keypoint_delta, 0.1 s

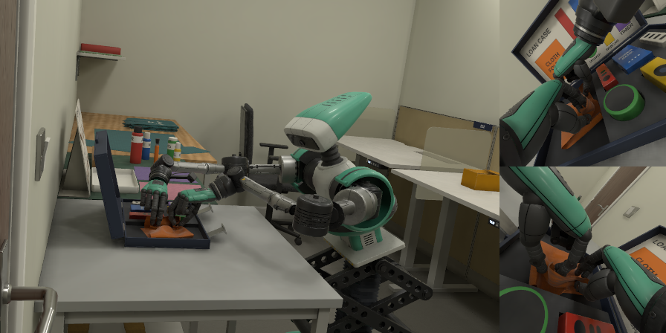R -222 506 1593, -2 90 -43, 9 -43 -90, 9, tips 15 34 124, 24 57 126, 7 59 125, -10 40 61, -22 40 55. L -158 508 1618, -35 93 -14, 90 37 25, 9, tips 16 -36 124, 24 -59 127, 6 -59 125, -10 -41 62, -22 -39 56. Base. Camera 541, 2 19 98, 99 -12 0

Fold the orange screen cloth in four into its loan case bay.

R498494506501509526501503500t500494500i499508499m500506500r500500504l500500502 L499494509528508509500503502t499507500i500493499m500494500r500500502l500500502 B500500500
